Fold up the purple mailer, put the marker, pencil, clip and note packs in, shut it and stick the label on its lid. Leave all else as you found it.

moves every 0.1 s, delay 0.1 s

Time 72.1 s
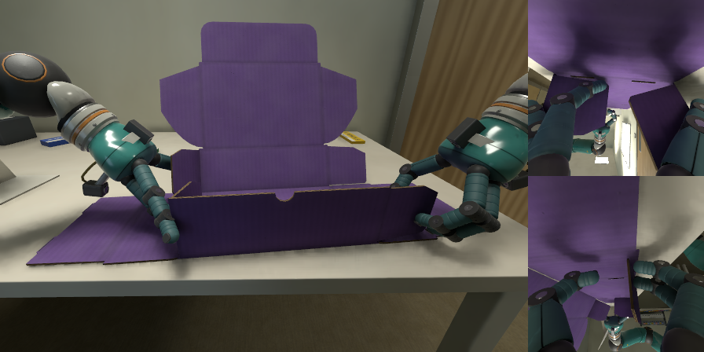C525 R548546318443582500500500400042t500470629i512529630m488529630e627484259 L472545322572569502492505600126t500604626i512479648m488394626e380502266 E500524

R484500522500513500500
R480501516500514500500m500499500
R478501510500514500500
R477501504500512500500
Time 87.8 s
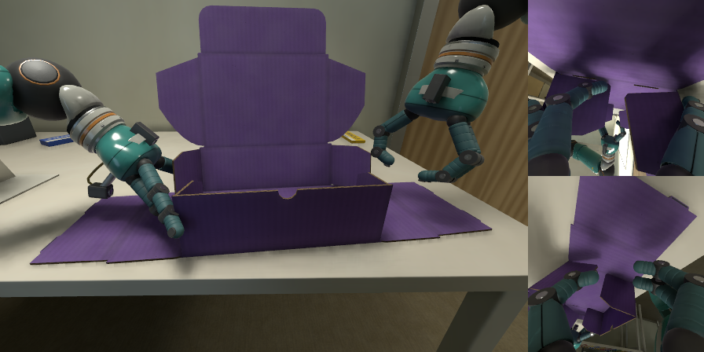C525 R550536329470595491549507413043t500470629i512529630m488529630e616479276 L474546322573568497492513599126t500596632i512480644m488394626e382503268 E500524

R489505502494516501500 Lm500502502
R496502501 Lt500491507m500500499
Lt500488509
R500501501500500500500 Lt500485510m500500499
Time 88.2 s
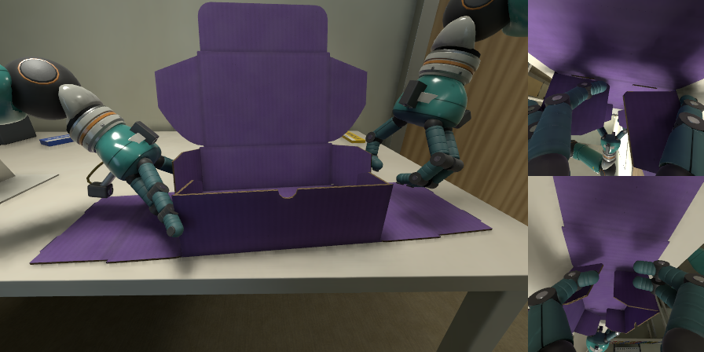C525 R546538329467594490530500405043t500470629i512529630m488529630e614480279 L473546323573568498491513599126t500594635i512479644m488393625e382503268 E500524

L497513496t500486509m500500499
Lt500489507
Lt500495503
R497501500
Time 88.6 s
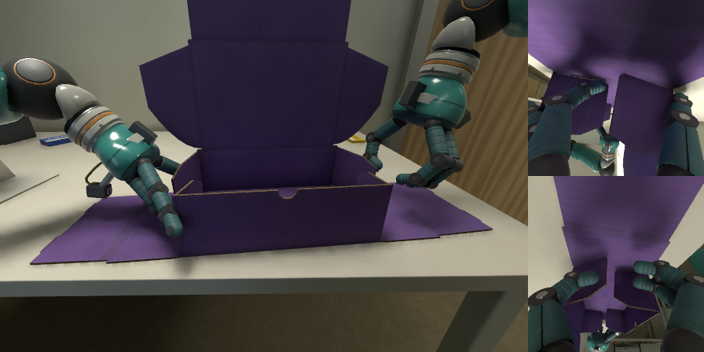C525 R546538329467594490530500405043t500470629i512529630m488529630e614480279 L473545323573568499490512599126t500588640i512478645m488392624e381503267 E500524

R487504498
R477507497 L498513496
R479506498
R487502499
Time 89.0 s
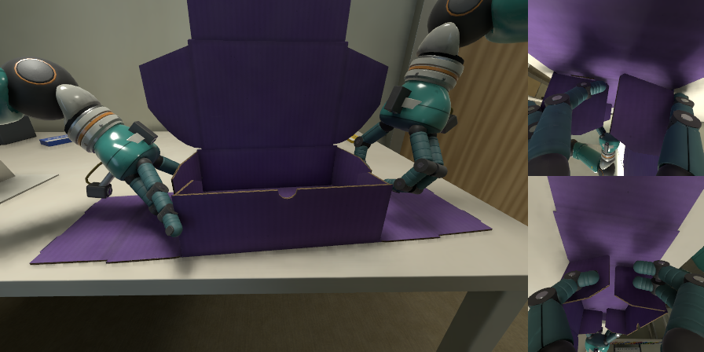C525 R539540328467594490531500405043t500470629i512529630m488529630e611481280 L473546323573568499490512599126t500588639i512478645m488392624e381503267 E500524

R491501500
R492501500
R495500501
R498500501
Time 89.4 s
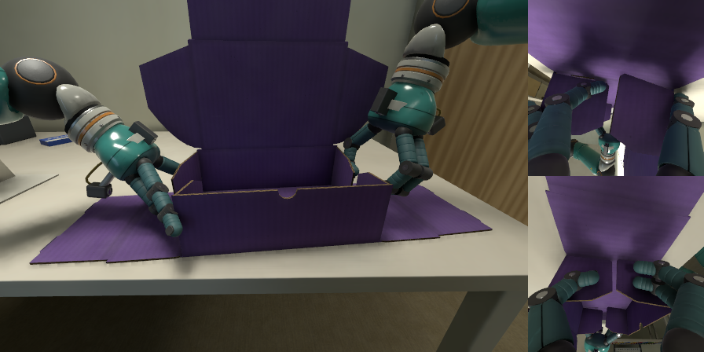C525 R536540328467594490530500405042t500470629i512529630m488529630e609482282 L473546323573568499490512599126t500588639i512478645m488392624e381503267 E500524

hold
hold
R521495500
R540489499500498500500
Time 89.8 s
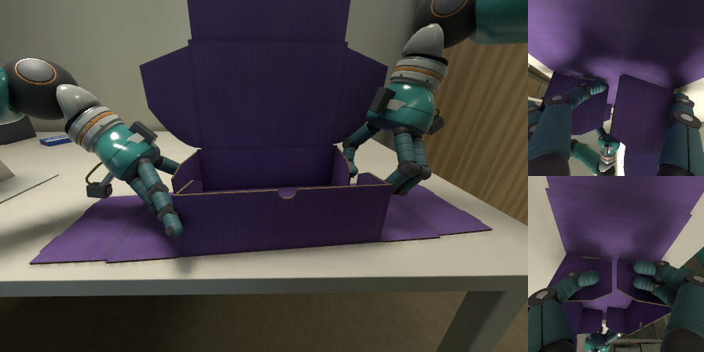C525 R536540328467594490531500405042t500470629i512529630m488529630e609482282 L473546323573568499490512599126t500588639i512478645m488392624e381503267 E500524

R538489498504488499500
R526492498509477498500
R521494499511472498500
R522495500511471498500
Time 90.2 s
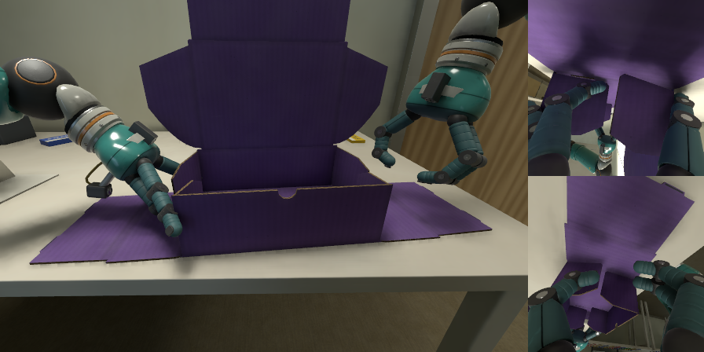C525 R550535327470595491547506412042t500470629i512529630m488529630e617478276 L473546323573568499490512599126t500588639i512478645m488392624e381503267 E500524

R522498501511471498500
R522500502511472498500
R522503504511472498500
R520507505511471498500
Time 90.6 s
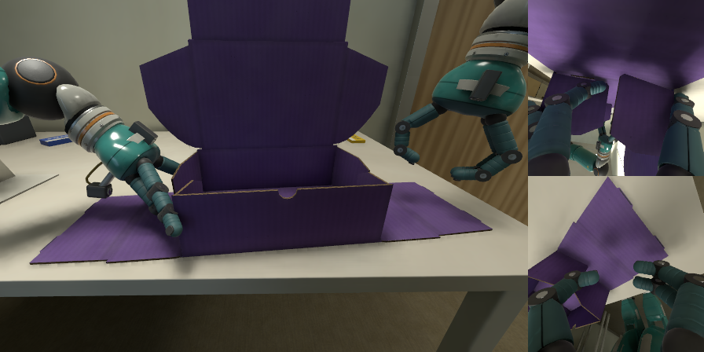C525 R561534327476597497582519447042t500470629i512529630m488529630e621475271 L473546323573568499490512599126t500588639i512478645m488392624e381503267 E500524

R519510506511471498500
R517513507512472498500
R515515508512472498500
R512516508510473498500
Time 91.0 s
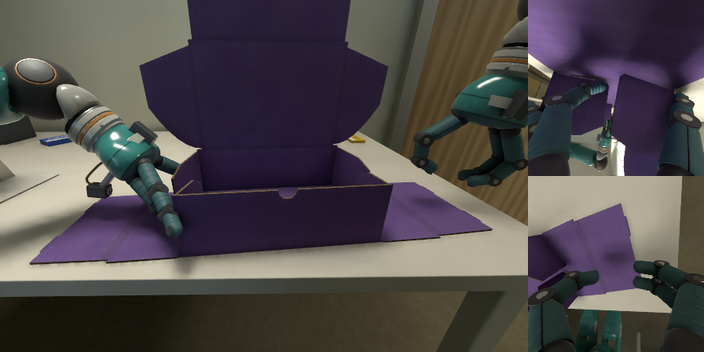C525 R569539330478597505597522490042t500470629i512529630m488529630e624475267 L473546323573568499490512599126t500588639i512478645m488392624e381503267 E500524

R507510506506483499500
hold
hold
hold
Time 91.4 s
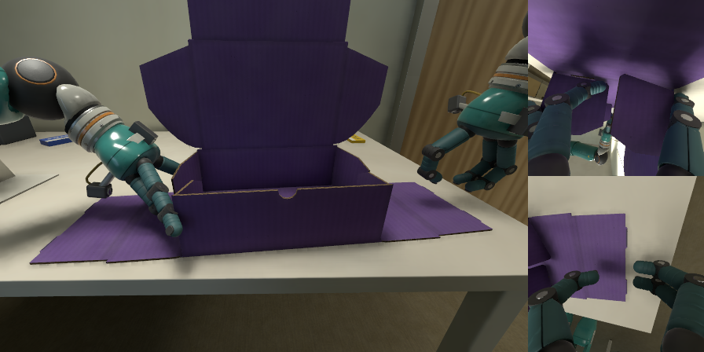C525 R572542332478597508597521512042t500470629i512529630m488529630e625477265 L473546323573568499490512599126t500588639i512478645m488392624e381503267 E500524

R500501501
R499500501500502500500
R492494499496512500500e497495505
R485487497491523501500
R481486496488528502500
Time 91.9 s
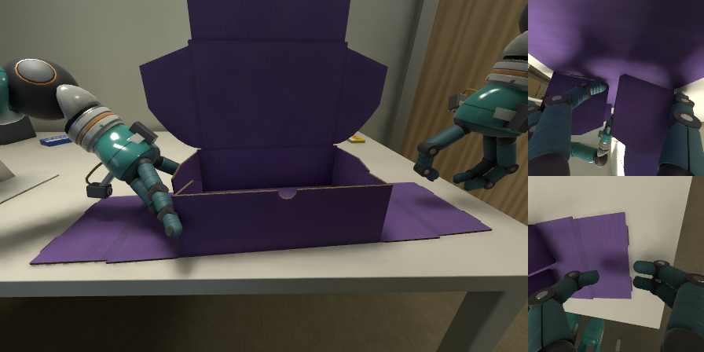C525 R570540331479597506598522498042t500470629i512529630m488529630e625476266 L473546323573568499490512599126t500588639i512478645m488392624e381503267 E500524

R479489496488529502500
R478492498489528502500
R476496498488528502500
R475500499488529502500
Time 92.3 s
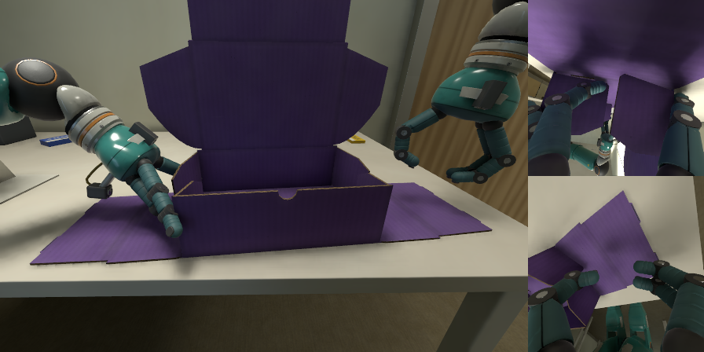C525 R561536329477597498587520454042t500470629i512529630m488529630e621476271 L473546323573568499490512599126t500588639i512478645m488392624e381503267 E500524

R475502499489529502500
R476504499489529502500
R477507500488529502500
R477509501488528502500
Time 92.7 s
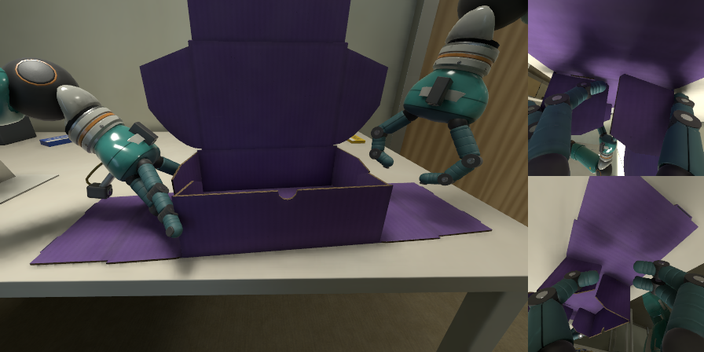C525 R550537328472596492558510419042t500470629i512529630m488529630e616479276 L473546323573568499490512599126t500588639i512478645m488392624e382503267 E500524

R477509501490526502500
R478507499494517501500
R478505498
R477503499e489501509
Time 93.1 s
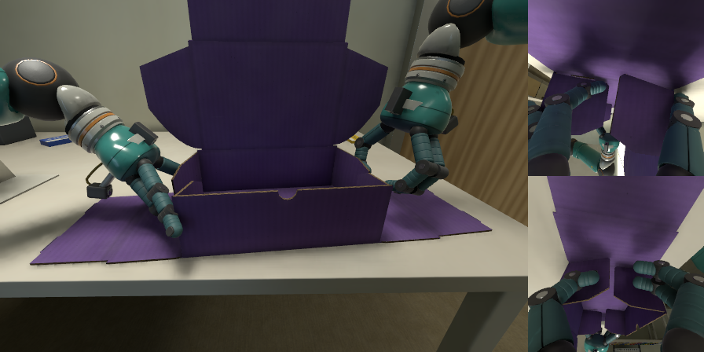C525 R540540328468594490530500405042t500470629i512529630m488529630e611483280 L473546323573568499490512599126t500588639i512478645m488392624e381503267 E500524

R478502499
R481502499
R482503499m500499500
R484503500
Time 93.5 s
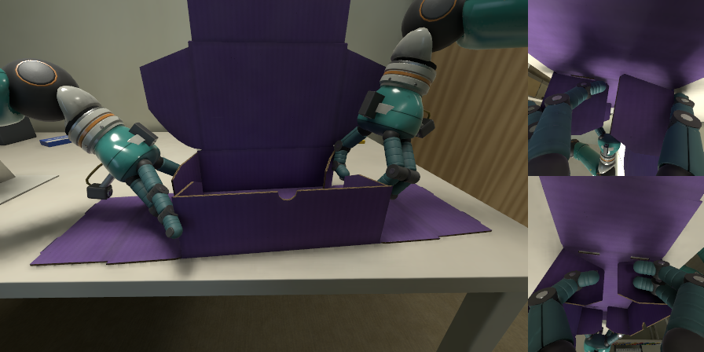C525 R531541327468594490530500405043t500470629i512529630m488530630e607484284 L473546323573568499490512599126t500588639i512478645m488392624e382503267 E500524

R485503501
R490502501
hold
hold
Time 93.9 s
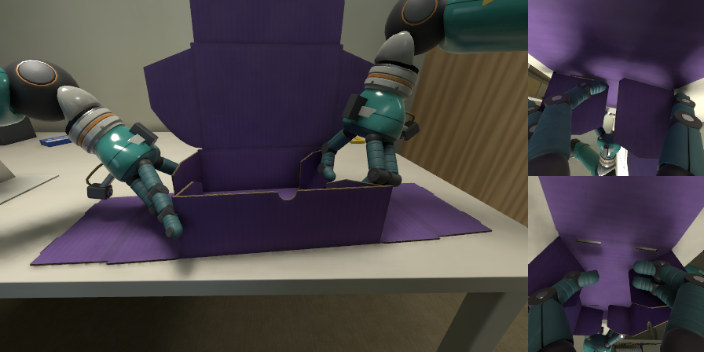C525 R526542327468594490530500405042t500470629i512529630m488529630e603485286 L473546323573568499490512599126t500589639i512478645m488392624e382503267 E500524

Rm500500501
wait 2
R515497502
R531493502
R544490501
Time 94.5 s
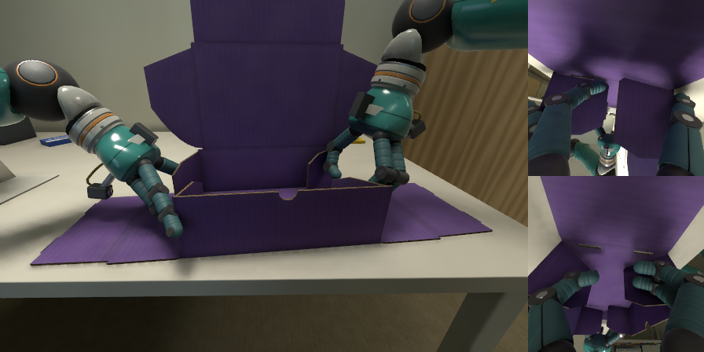C525 R529541327468594490530500405042t500470629i512529630m488529631e605485285 L473546323573568499490512599126t500589639i512478645m488392624e382503267 E500524

R549490500500498500500m500500499
R540490499504488499500
R528492498509477498500
R522494499511472498500
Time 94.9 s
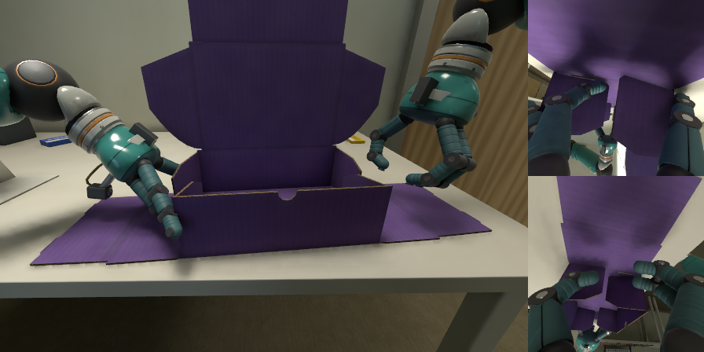C525 R549536327469595491542505409042t500470629i512529630m488529630e615480277 L473546323573568499490512599126t500589639i512478645m488392624e382503267 E500524

R522496500511472498500
R522497500511471498500
R522500501511471498500
R521504503511472498500
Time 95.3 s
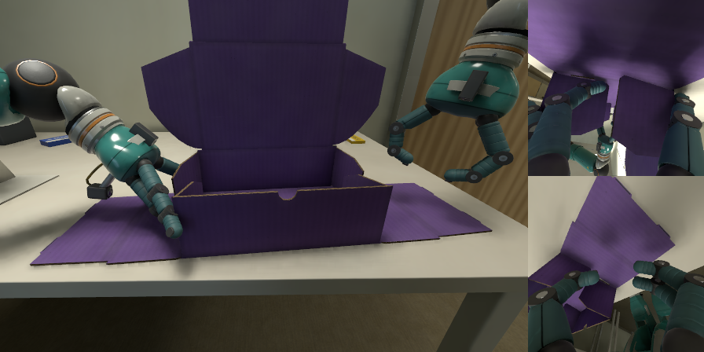C525 R559534327475597496576517437042t500470629i512529630m488529630e620476272 L473546323573568499490512599126t500589639i512478645m488392624e382503267 E500524

R520507505511472498500
R519510507511471498500
R517513508511471498500
R515515508512472498500
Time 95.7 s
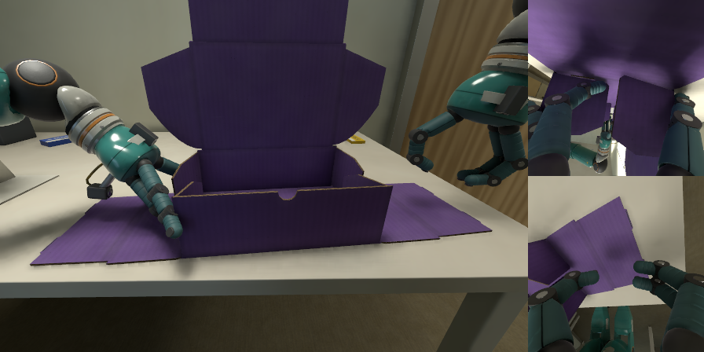C525 R566537329477597501594522473042t500470629i512529630m488529630e624476267 L473546323573568499490512599126t500589639i512478645m488392624e382503267 E500524

R512515508511474498500
R507510505506483498500
R502504502502494499500
hold
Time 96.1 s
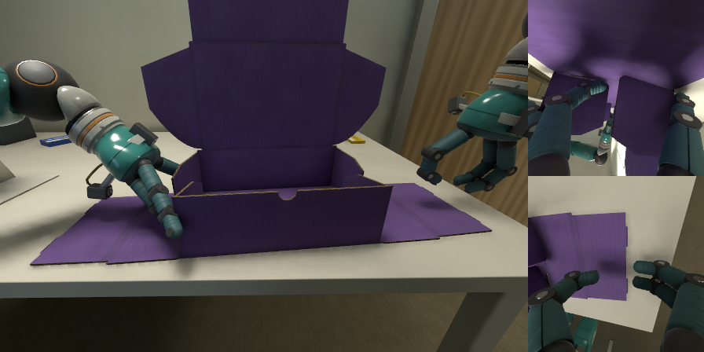C525 R572543332478597508597521511042t500470629i512529630m488529630e625477265 L473546323573568499490512599126t500589639i512478645m488392624e382503267 E500524

hold
R499507501 L498512495504501504500
R499513501 L497511494509501504500
R499510501 L497512495508501504500
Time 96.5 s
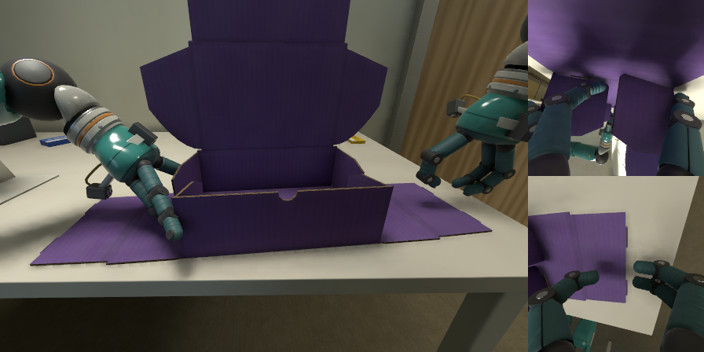C525 R572545332478597508597521511042t500470629i512529630m488529630e625478265 L473546322573568501490508599126t500588639i512478645m488392624e381503267 E500524

hold
hold
hold
hold
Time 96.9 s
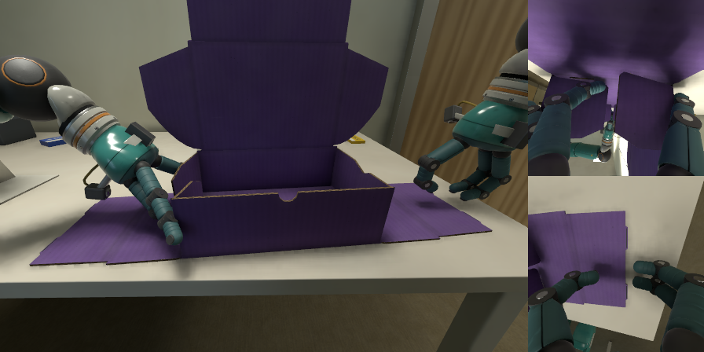C525 R571546332478597508597521511042t500470629i512529630m488529630e625479265 L473546322573568504490505599126t500588639i512478645m488392624e380503266 E500524

R499504500
R499508500
R499512500
R498512500
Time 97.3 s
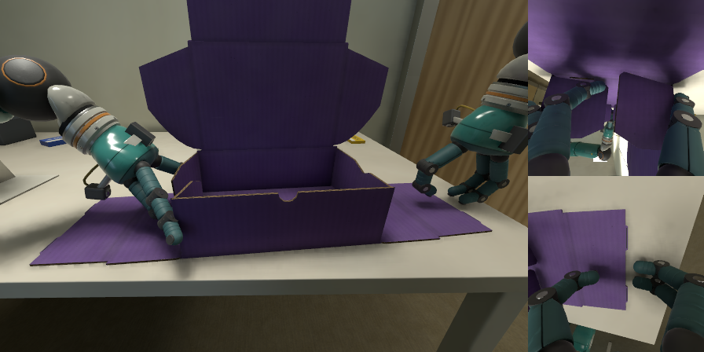C525 R571548332478597508597521511042t500470629i512529630m488529630e625480265 L473546322573568504490505599126t500588639i512478645m488392624e380503266 E500524

R495508500
R491505500m500501502e498501503
R489504499e497500505
R489504499m500501503
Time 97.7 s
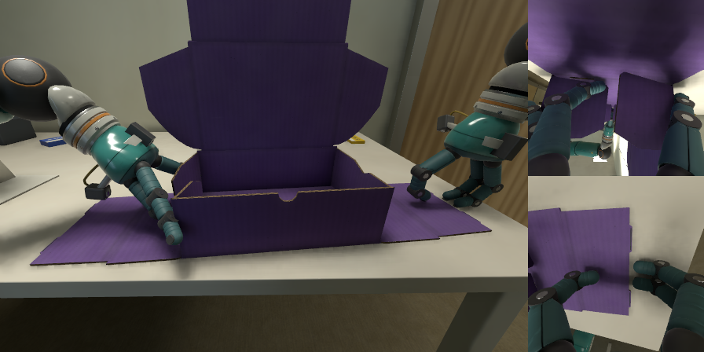C525 R569550332479597508597520511042t500470629i512529630m488529629e624481266 L473546323573568504490505599126t500588639i512478645m488392624e380503266 E500524

R492504499m500501503
hold
Rm500499503
hold
Rm500499504
R496501499500500503500i500498500
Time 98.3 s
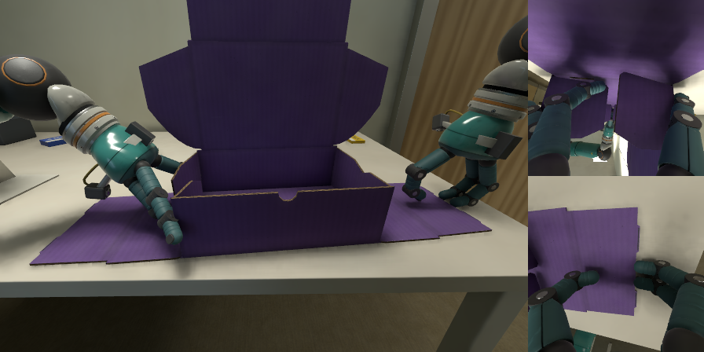C525 R568550332480598508597519511043t500470629i512530631m488530629e623481267 L473545323573568504490505599126t500588639i512478645m488392624e380503266 E500524

R496497499499500506500m500498504
R496493499499500510500
R496488499498500514500m500496501
R495484500498500517500i500500499m500494499
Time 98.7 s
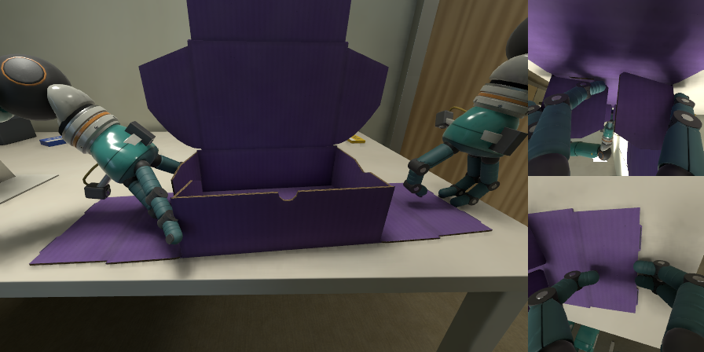C525 R567548331473596507596527511044t500470629i512529631m488533634e624480265 L473545322573568504490505599126t500588639i512478645m488392624e380503266 E500524

R494481500498500518500m500491497
R492481500498500519500i500501500m500489496
R489481500498500520500m500486495 L498513496
R487482499498500520500m500484495
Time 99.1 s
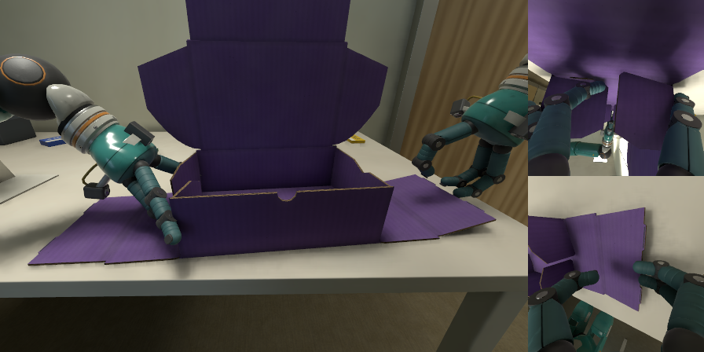C525 R566541331453588505588546510046t500470630i512529630m488538634e627480261 L473545322573569504490505599126t500588639i512478645m488392624e380503266 E500524

R486485499498500519500m500483496
R488493499498500513500m500485498
R492500499 L500513497502501503500
Rm500497502
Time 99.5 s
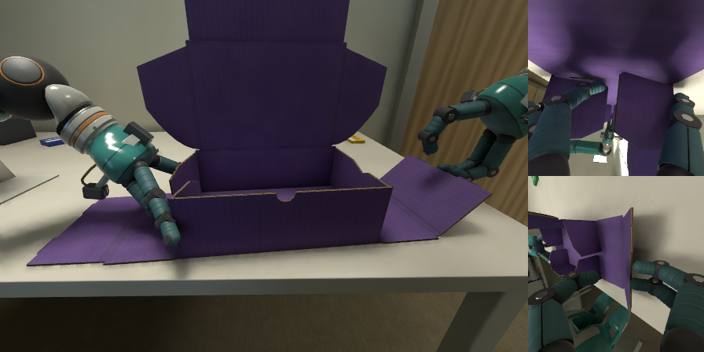C525 R563533331432573503573568509039t500470629i512529630m488523627e628482259 L473545322573569504490505599126t500588639i512477644m488392624e380503266 E500524

Rm500502503
Rm500505504
R497501500m500507505
R494498499500501504500m500509506
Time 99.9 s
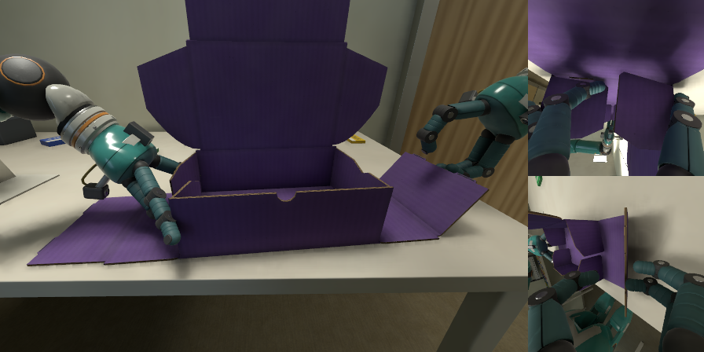C525 R562532331431572503572569509037t500470630i512529631m488519626e628483259 L473545322573569504490505599126t500588639i512477644m488392624e380503266 E500524

R489494499500502507500m500510506
R482492498500501507500m500510506
R476491497500500506500m500510506
R475492497499500506500m500510506
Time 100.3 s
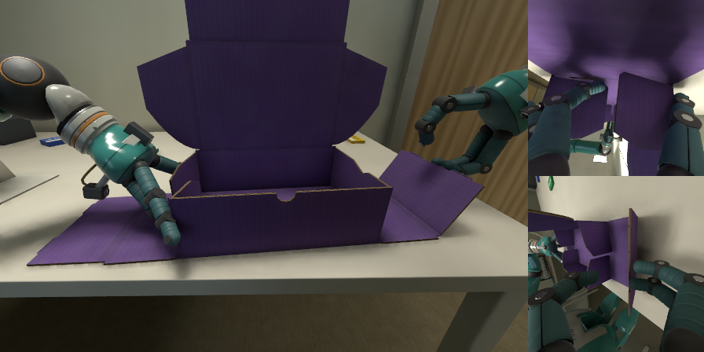C525 R560529331427568504568573508040t500470629i512529631m488524628e628483259 L473545322573569504490505599126t500588639i512477644m488392624e380503266 E500524

R475493498499500507500m500511506
R477495498499500507500m500511505
R478497498499500506500
R479498499499500506500m500508502
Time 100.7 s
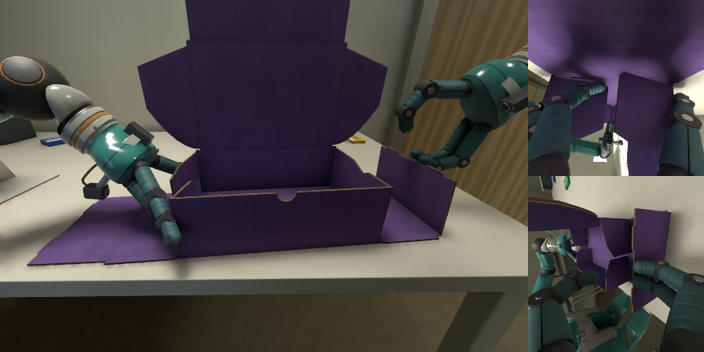C525 R549525329421561503561579507043t500470629i512529631m488529632e627485260 L473545322573569504490505599126t500588639i512477644m488392624e380503266 E500524

R481499499499500507500m500505500
R483500499500500507500m500502499
R484502499500500506500m500499499
R484505499499500505500m500497499
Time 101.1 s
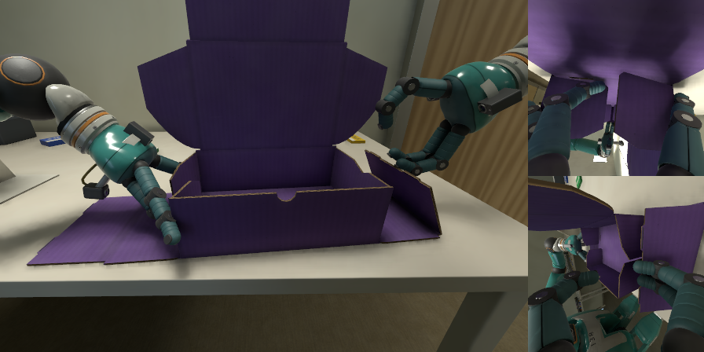C525 R541523328415553503553584506046t500470629i512529631m488536633e625489261 L473545322573569504490505599126t500588639i512477644m488392624e380503266 E500524

R485508499499500504500m500496499
R491506499m500496498
R497503500500500501500m500496498
hold
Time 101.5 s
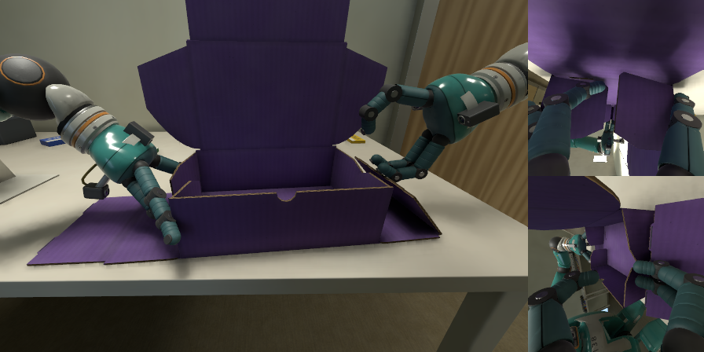C525 R535525328413549502549587506044t500470629i512529631m488533632e623493262 L473545322573569504490505599126t500588639i512477644m488392624e380503266 E500524

Rm500498499
Rm500498500
R501499501t500497501i500504502m500503502
R506490501500501499500t500493507i500513513m500514515
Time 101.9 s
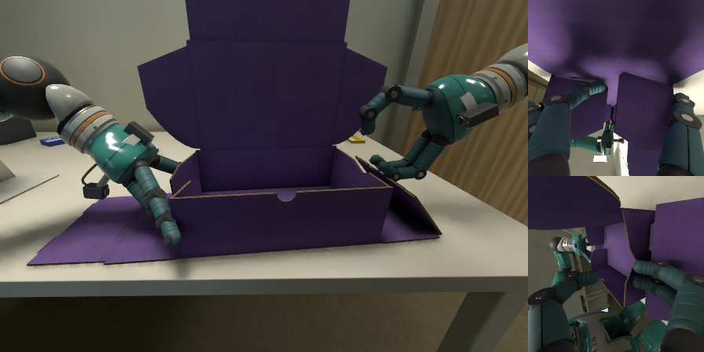C525 R535526328412548502548587506042t500470629i512529631m488529630e623493262 L473545322573569504490505599126t500588639i512477644m488392624e380503266 E500524

R511481502501502499500t500481515i500520515m500525518
R516479502t500479514i500517511m500525514e509482494
R520481503i500512505m500520506
R522483503i500506502m500515501
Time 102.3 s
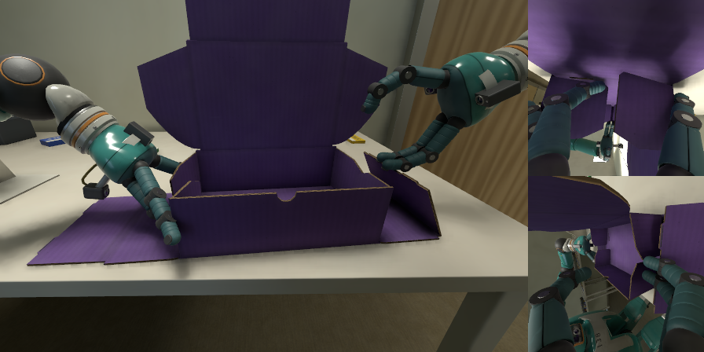C525 R538520328413549504549587506071t500457640i512545644m488546646e626488260 L473545322573569504490505599126t500588639i512477644m488392624e380503266 E500524

R523484503500500500500m500507500
R529487503t500499499m500496498
R533491503m500492498
R522496503
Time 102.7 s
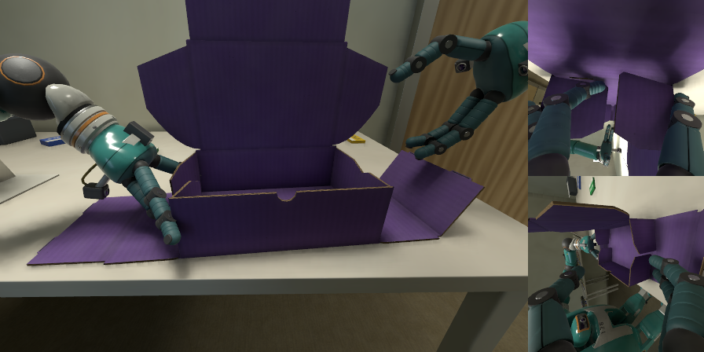C525 R548512329413549504550587506095t500446646i512554647m488562649e629483257 L473545322573569504490505599126t500588639i512477644m488392624e380503266 E500524

R508500502t500499500m500497499
hold
hold
hold
hold
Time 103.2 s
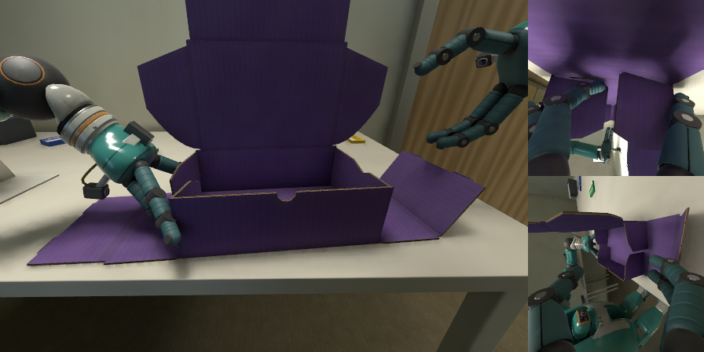C525 R556510329413549504549587506092t500445645i512554647m488554647e630482256 L473545322573569504490505599126t500588639i512477644m488392624e380503266 E500524

R512511501 L499514497497501503500
R524522502 L499514498493501502500
R525527503 L499514498495501502500
R517528503
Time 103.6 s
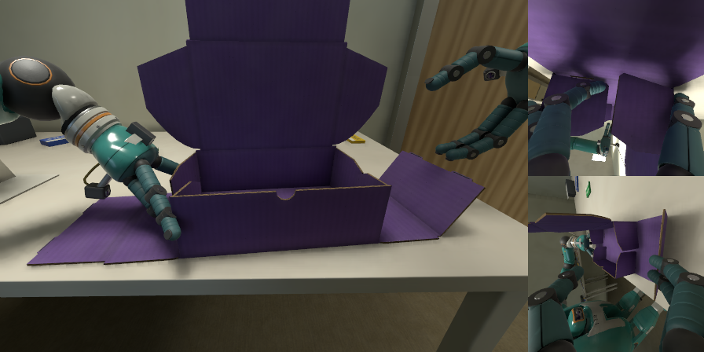C525 R562516330413549504549587506092t500445645i512554647m488554647e630483255 L473546323573568500491510599126t500588639i512478644m488393624e381503267 E500524

R504529501500500499500
R493528500 L499513497498500503500
R489527500500500498500
R487526500
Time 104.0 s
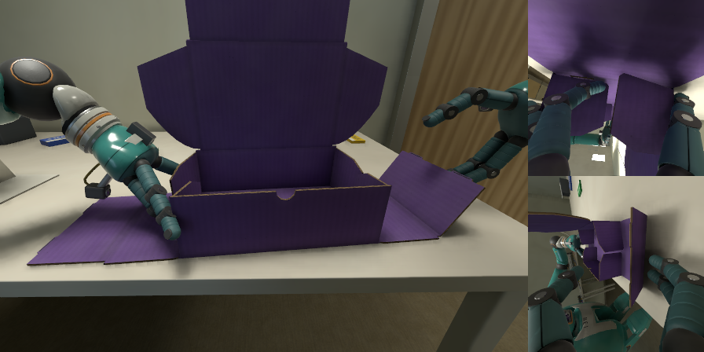C525 R563528330413550504550586506092t500445645i512554647m488554647e629489255 L473546323573568500491510599126t500588639i512478644m488393624e381503267 E500524

R481519499500501498500
R475512498500501498500
R476506498
R480501499
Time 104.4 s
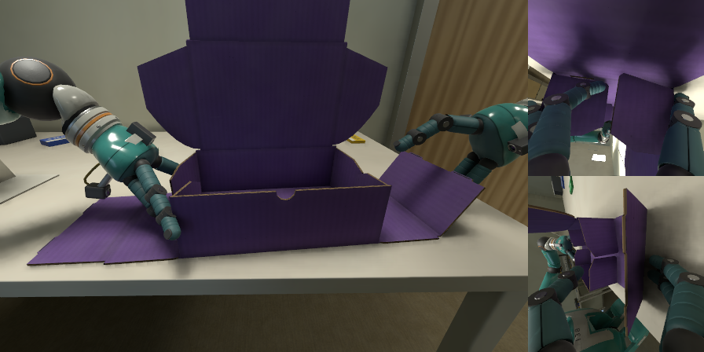C525 R554535329415552505552585506092t500445645i512554647m488554647e627493256 L473546323573568500491510599126t500588639i512478644m488393624e381503267 E500524

R486495500
R489490500
R490486500i500499500m500496501
R489483500i500498500m500494501
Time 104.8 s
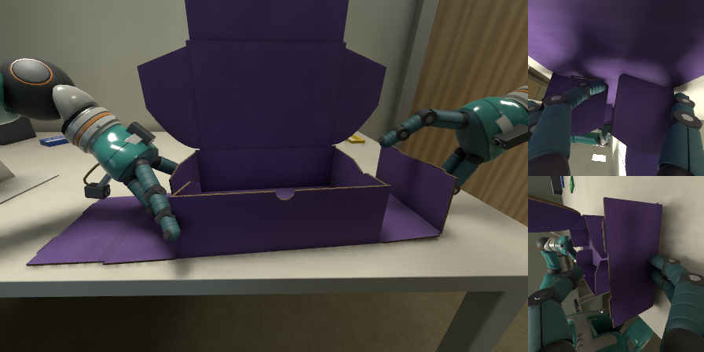C525 R549533328416553505553584506096t500445645i512556646m488559646e626493257 L473546323573568500491510599126t500589639i512478644m488393624e381503267 E500524

R487483499m500491501e500492504
R486485499500499504500i500495501m500489502e500495503
R489491499i500494501m500486502e499501502
Ri500493501m500485502
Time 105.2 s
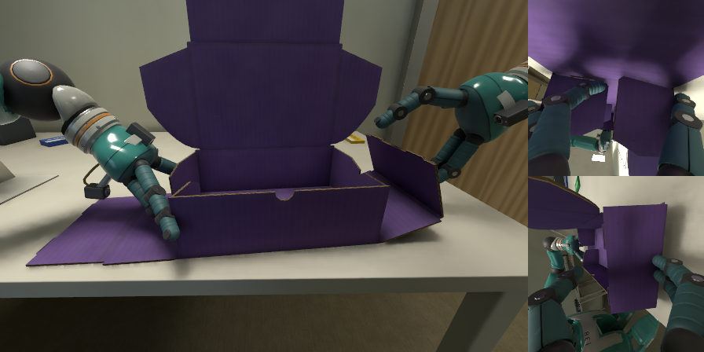C525 R547526328416553505554584506098t500445645i512558646m488563645e627488258 L472546323573568500491510599126t500589638i512477644m488393624e381503267 E500524

R492500500i500493501m500483502
Ri500493501m500482502 L500513496
Ri500493502m500482503
Rm500482503
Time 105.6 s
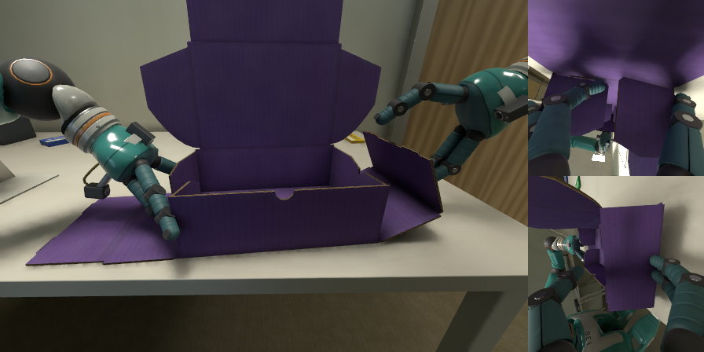C525 R547525328416554505554584506095t500445645i512554646m488559645e627488258 L472546323573568500491510599126t500590638i512478644m488393624e381503267 E500524

Rm500483503 L500513497
R492503500499500504500m500483502
Ri500499500m500484502
Ri500501500
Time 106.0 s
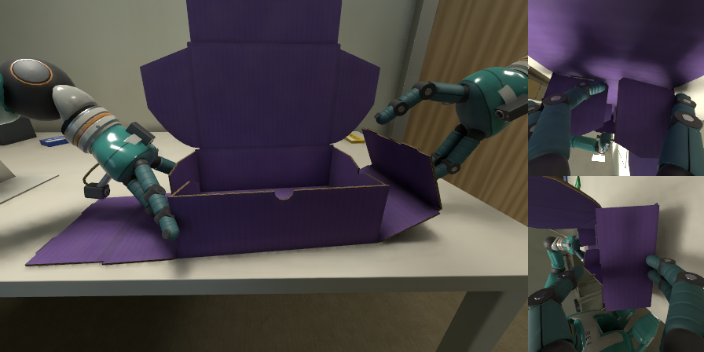C525 R547525328416554505554584506091t500445645i512550647m488555646e627488258 L472546323573568500491510599126t500590638i512477644m488393624e381503267 E500524

R490501499i500502500m500485502
R487497500i500503500
R483493500i500504500
R481493500499499505500i500504500m500487502
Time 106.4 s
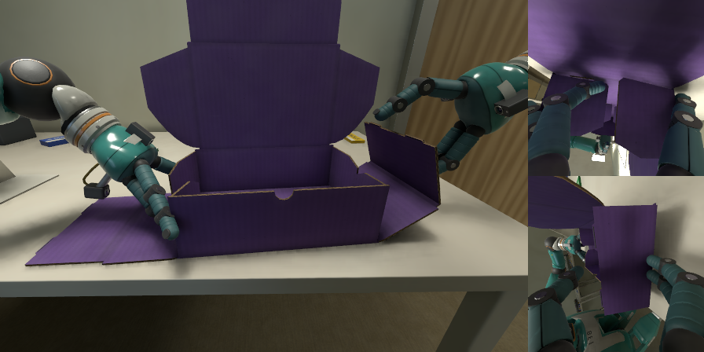C525 R546523328416554505554584506089t500445645i512551647m488550646e627487258 L472546323573568500491510599126t500590638i512477644m488393624e381503267 E500524

R483496500500500506500m500494502
Rm500504502
R496502501500500503500m500511501
Rm500516501
